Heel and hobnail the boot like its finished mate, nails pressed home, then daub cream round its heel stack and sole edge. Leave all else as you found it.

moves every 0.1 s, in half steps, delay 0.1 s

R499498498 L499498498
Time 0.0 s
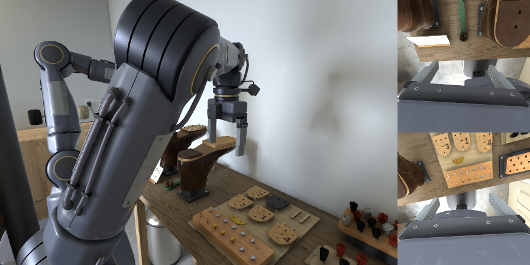C515 R515548390500600500551500414110e489493316 L456567453500600500551500414110e384488428

R499494498 L499494498
R499484498e500486500 L499484498e501486502
R499470498e500468500 L499470498e501468502
R497458497e500458500 L499458498e500458500
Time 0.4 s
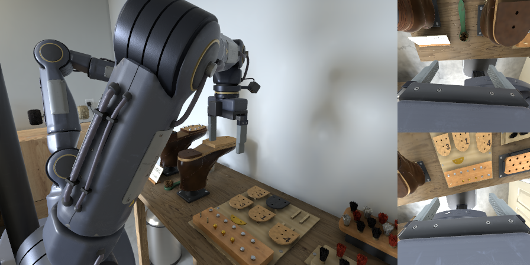C515 R515546390500600500551500414110e489492316 L456564454500600500551500414110e384487428

R497450497e500458500 L497450497e499458498
R499450498e501458502 L499448498e499458498
R499454498e501460502 L499454498e500458500
R499456498e501458502 L499456498e501458502
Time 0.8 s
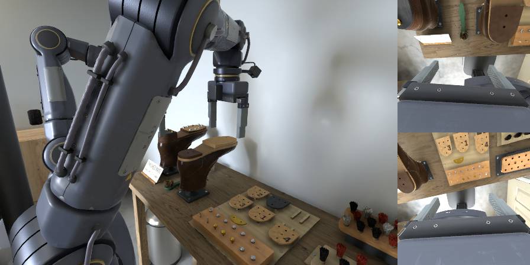C515 R515535390500600500551500414110e489483316 L456554453500600500551500414110e384478428

R499458498e500460500 L499458498e501460502
R499460498e500460500 L499460498e501460502
R499458498e500460500 L499460498e501458502
R499458498e500458500 L499458498e500458500
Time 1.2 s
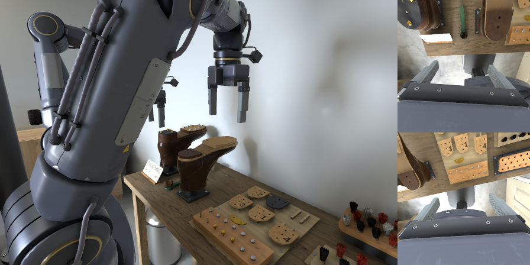C515 R515525390500600500551500414110e489471316 L456543453500600500551500414110e384466428

R499458498e500458500 L499458498e502458499
R499464498e502460499 L499464498e503460500
R499474498e502464499 L499474498e504462502
Re502480499 L499488498e504478502
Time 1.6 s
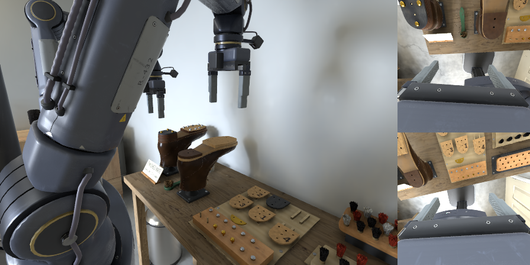C515 R515518390500600500551500414110e489464316 L456536453500600500551500414110e384460428

R497498497
hold
hold
hold
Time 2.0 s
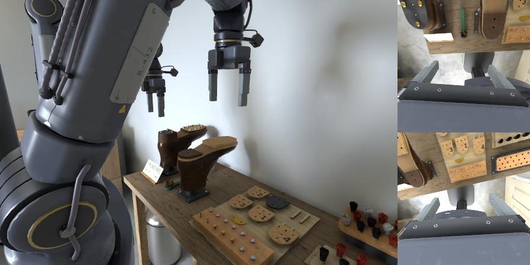C515 R515517390500600500551500414110e489462316 L456536453500600500551500414110e384457428

hold
B502507504
B507519510
B512533517
B516545523
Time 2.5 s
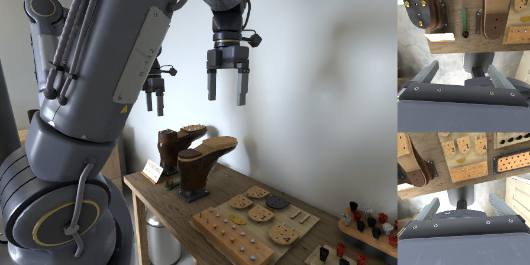C515 R513517397500600500553501415110e488462327 L453535459500600500553500415110e380457436

B518551527
B518553528
B517550526
B514542522
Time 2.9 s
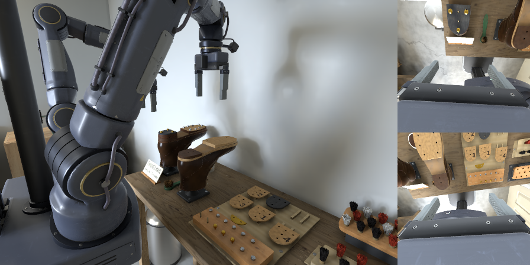C515 R505517426500600500559500419110e486462350 L440536484500600500559500419110e371457452

B511531517
L500496493 B506518510
hold
hold
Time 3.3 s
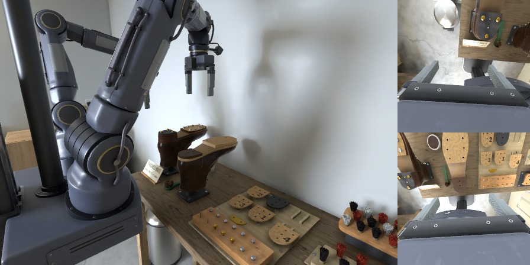C515 R497517446500600500563500422110e482462368 L429536500500600500563500422110e362457464

hold
hold
hold
hold
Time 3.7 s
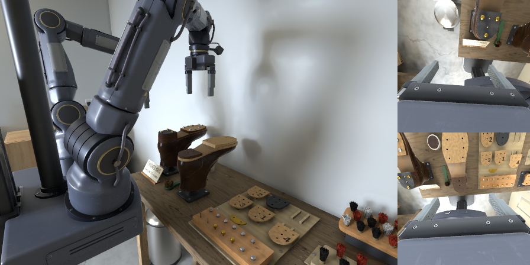C515 R498517445500600500563500422110e482462368 L430535499500600500563500422110e363457464

hold
hold
E493502
E470508
E440515
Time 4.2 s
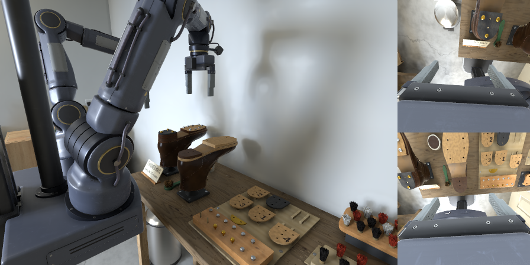C515 R498517445500600500563500422110e482462369 L430536499500600500563500422110e363457464

E415521
E408523
E425519
E454512
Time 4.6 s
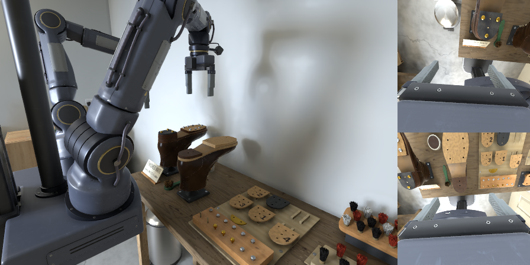C515 R498517445500600500563500422110e482462369 L430536499500600500563500422110e363457464

hold
hold
hold
hold
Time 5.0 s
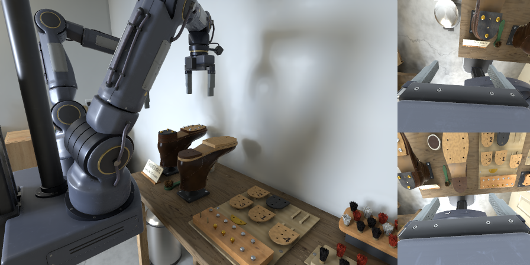C515 R498517445500600500563500422110e482462369 L430536499500600500563500422110e363457464

hold
hold
R498510492500500500460
R499522483500500500460
R500538472500500500460
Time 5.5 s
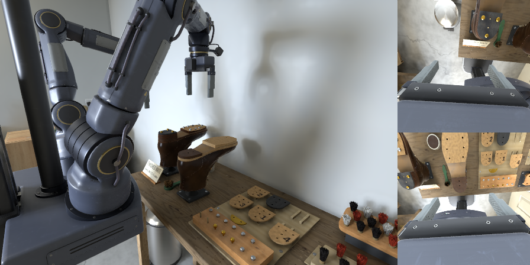C515 R498520444500600500563500422110e482461367 L430536500500600500563500422110e363457464

R499552462
R499568455500500500460
R499578448500500500460
R500580446500500500460
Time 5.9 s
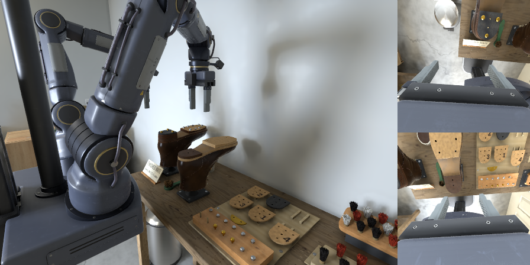C515 R498532436500600500563500422060e481461362 L430536499500600500563500422110e363457464

R501580444500500500468
R500580446
R498580445
R498582445
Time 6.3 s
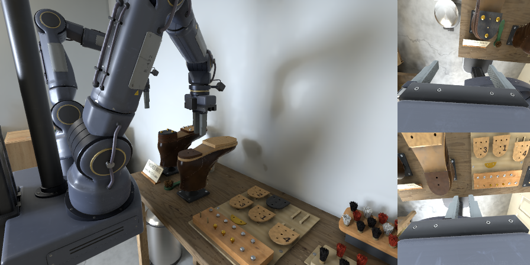C515 R498551424500600499563500422021e479460356 L430536499500600500563500422110e363457464

R500580446
R500580446
R500582446
R500580446501500498500
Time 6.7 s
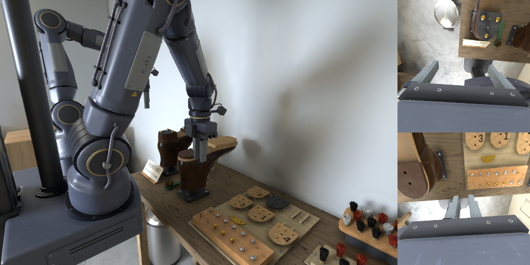C515 R498572411500600500563500422021e482461354 L430536499500600500563500422110e363457464

R498578450
R498574461
R498568476e544526524
R500550488
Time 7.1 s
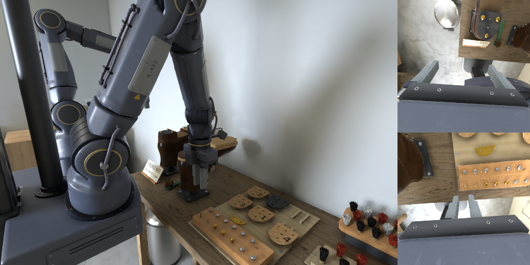C515 R498588403500600500563500422021e489466358 L430536499500600500563500422110e363457464

R499530495
R498512496
hold
hold
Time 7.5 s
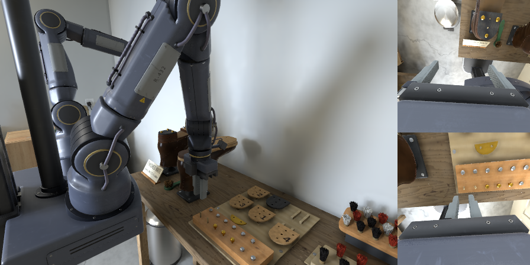C515 R498593402500600500563500422021e492468361 L430536499500600500563500422110e363457464

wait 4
R498498499
hold
hold
R498510499
R498522499
R500536500
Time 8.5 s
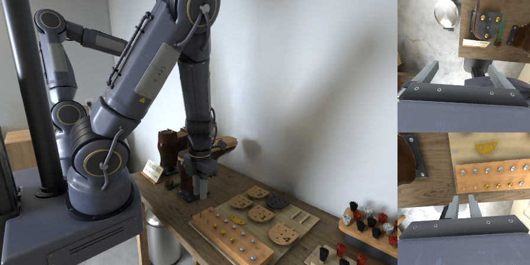C515 R498593402500600500563500422021e493468361 L430535499500600500563500422110e363457464

R500548500500502500500
R501552498
R501550498
R500538500
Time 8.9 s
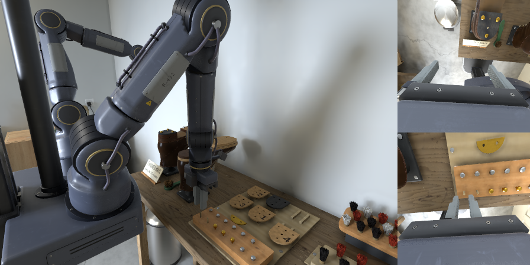C515 R498605402500600500562500422021e500475373 L430536499500600500563500422110e363457464

R498526499
R497512498
hold
hold
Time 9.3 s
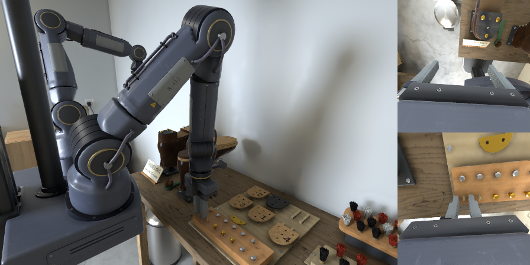C515 R498610402500600500562500422021e502477377 L430536499500600500563500422110e363457464

hold
R498500499500500500479
hold
hold
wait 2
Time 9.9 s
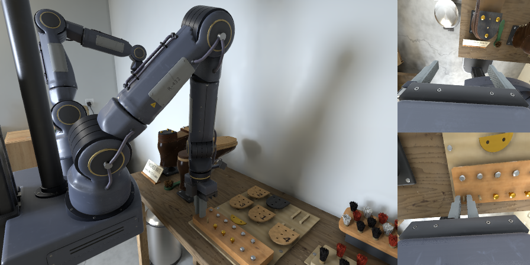C515 R498610402500600500562500422006e502477377 L430536499500600500563500422110e363457464

hold
R498496499
R500486500
R500472500
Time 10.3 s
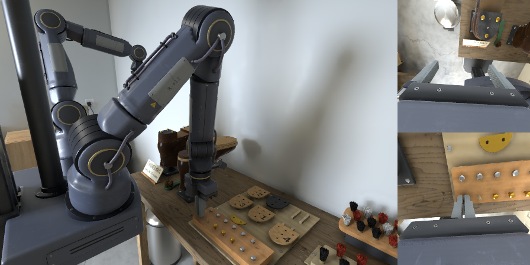C515 R498609402500600500562500422004e501476376 L430536499500600500563500422110e363457464

R498452499
R498432499
R499414497
R498404499
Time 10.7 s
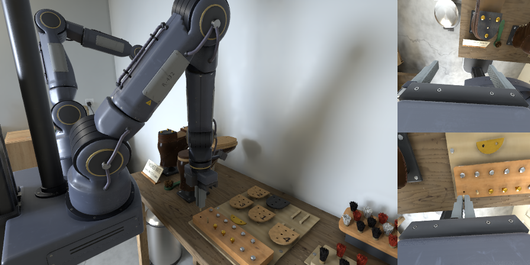C515 R498597402500600500562500422004e493468363 L430536499500600500563500422110e363457464

R497400505
R496402514
R495406532
R492416549
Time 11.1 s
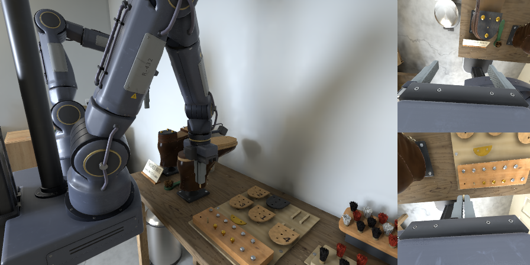C515 R498578404500600500562500422004e482462353 L430536499500600500563500422110e363457464

R489432568
R487446583
R486462594
R485472596e539516559
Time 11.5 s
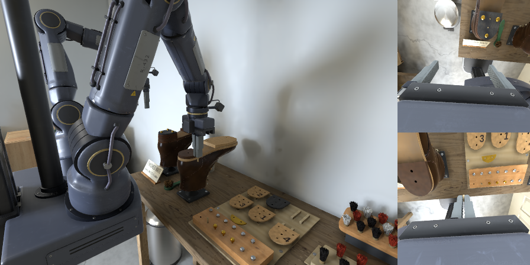C515 R496563418500600500562500422004e480461355 L430536499500600500563500422110e363457464

R483478595
R485484591
R487500581
R490518559
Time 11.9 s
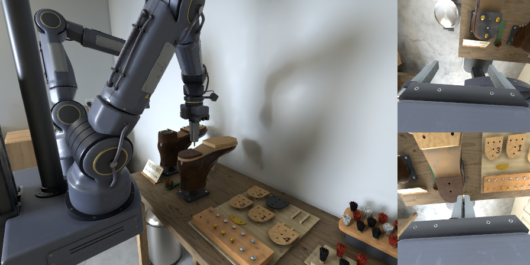C515 R493558439500600499562499422004e487464369 L430536499500600500563500422110e363457464

R495526532
R497526510
R498516499
R499504497
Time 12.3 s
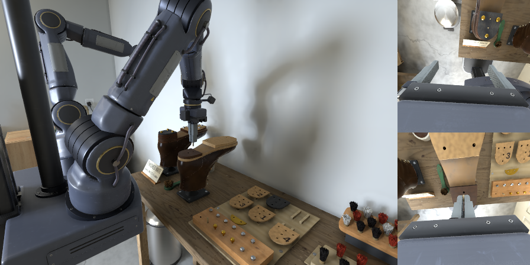C515 R491563448500600500562500422004e490468378 L430536500500600500563500422110e363457464

hold
hold
R499508497
R499516497
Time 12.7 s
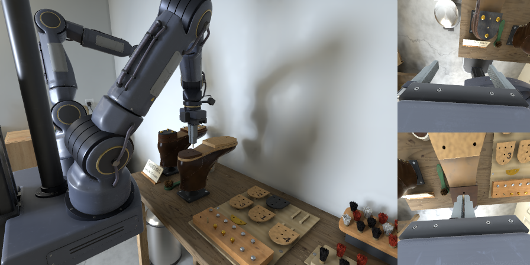C515 R491564448500600500562500422004e490468379 L430536499500600500563500422110e363457464

R499518497
R499514497
R499512497
R499510497
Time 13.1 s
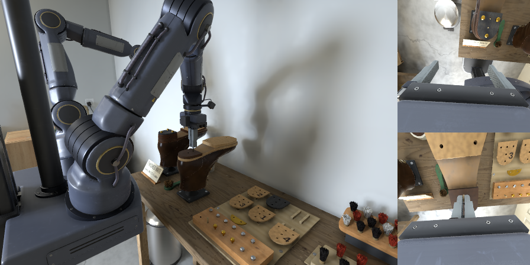C515 R491568448500600500562500422004e491469380 L430536499500600500563500422110e363457464

R499506497
hold
hold
R498502499500500500517
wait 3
R499502497
hold
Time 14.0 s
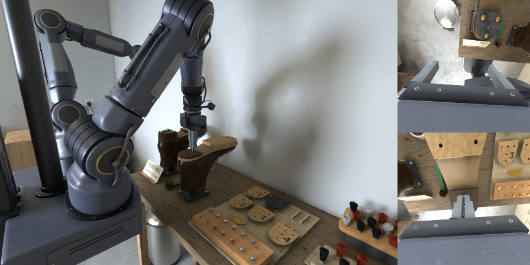C515 R491568448500600500562500422004e491469381 L430536499500600500563500422110e363457464

hold
hold
R498490499
R498476499
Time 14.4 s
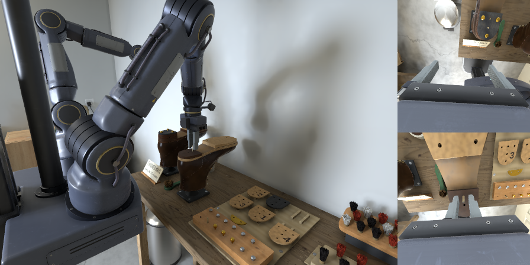C515 R491568448500600500562500422021e491469380 L430536500500600500563500422110e363457464

R502458489
R504444474
R510456448
R519488418
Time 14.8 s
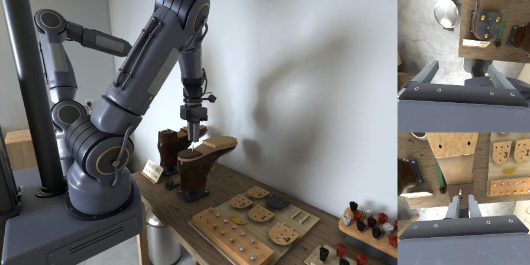C515 R492559444500600500562500422021e489466375 L430536500500600500563500422110e363457464

R522514401
R523526395
R523530399
R522534401
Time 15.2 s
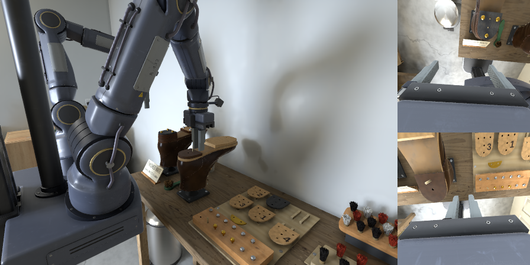C515 R498563420500600500562500422021e482461357 L430536499500600500563500422110e363457464

R520542405
R517554413
R516568426
R513582443
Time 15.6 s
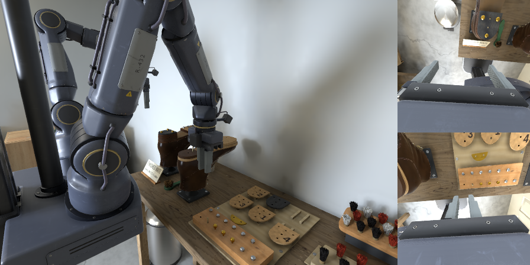C515 R502574403500600500562500422021e479461351 L430535499500600500563500422110e363457464

R508594460e562532521
R502604478
R501598491
R499590497
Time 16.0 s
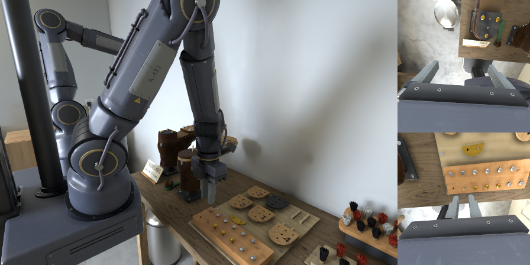C515 R504595395499600500562500422021e492467355 L430535499500600500563500422110e363457464

R498570499
R497550498
R498526499
hold
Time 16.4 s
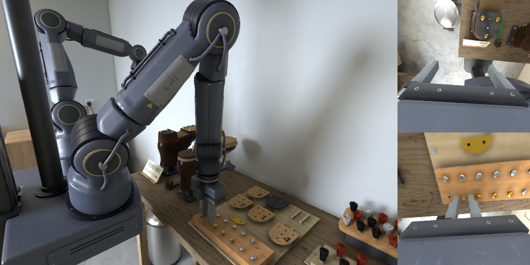C515 R503609395500600500562500422021e502476368 L430536499500600500563500422110e363457464

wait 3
R498500499500500500479
hold
hold
R500498500
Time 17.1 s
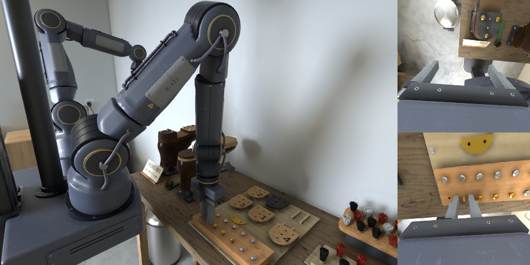C515 R504610395500600500562500422021e503477370 L430536499500600500563500422110e363457464

hold
hold
hold
hold
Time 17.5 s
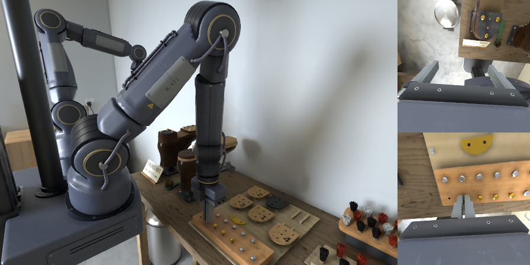C515 R504610395500600500562500422004e503477370 L430536499500600500563500422110e363457464

R498492499
R498478499
R498458499
R498436499
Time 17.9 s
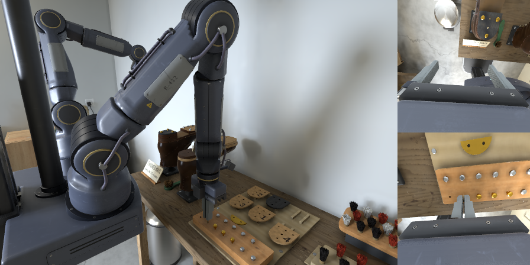C515 R504607395500600500562500422004e502476368 L430536499500600500563500422110e363457464

R497418498
R497402498
R496398502
R495396513
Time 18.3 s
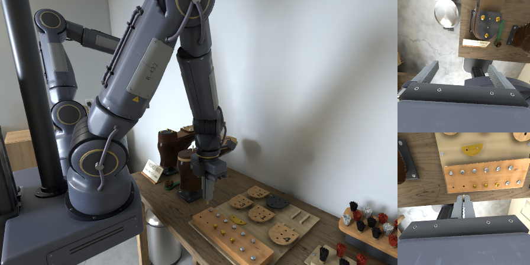C515 R504587395500600500562500422004e490466354 L430536499500600500563500422110e363457464

R490402529
R483412548
R476428567
R470444585
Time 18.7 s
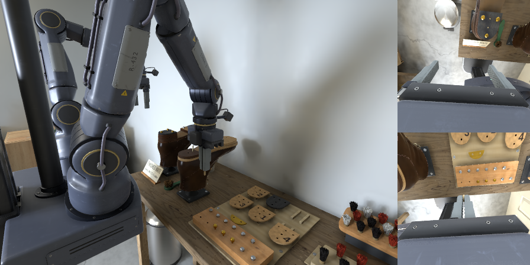C515 R501567403500600500562500422004e476460348 L430536499500600500563500422110e363457464

R468462593
R465474598
R464482595e541516560
R465482593
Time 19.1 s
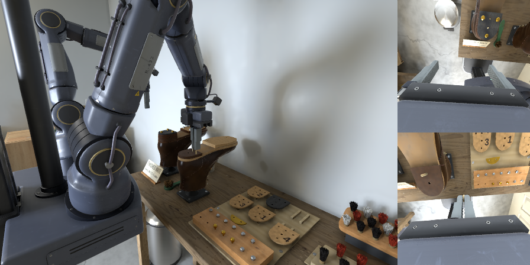C515 R493559427500600499562499422004e483462359 L430536500500600500563500422110e363457464

R468490588
R472508574
R482522550
R491528523
